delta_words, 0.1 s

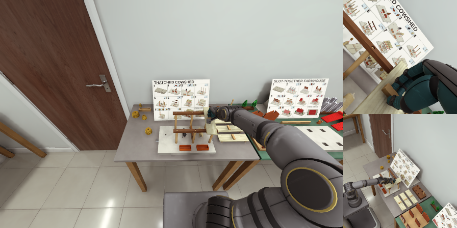R 225 475 484, 2 98 20, -5 -20 98, 8, tips 13 28 104, 19 49 105, 5 48 105. Base. Camera 662, 0 68 74, 100 0 0

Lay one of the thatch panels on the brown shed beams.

R left 1 down 3 away 1 close 8t501517494i499493498m499490495 B500500500
